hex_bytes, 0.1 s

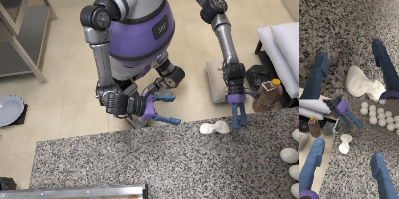R 14 755 443, 88 47 11, 13 0 -99, 85. L 281 902 450, 7 58 -81, -58 -64 -51, 80. Camera 960, -8 83 54, 100 9 0

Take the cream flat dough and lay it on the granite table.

8008007FF800800800273831812757800800800347
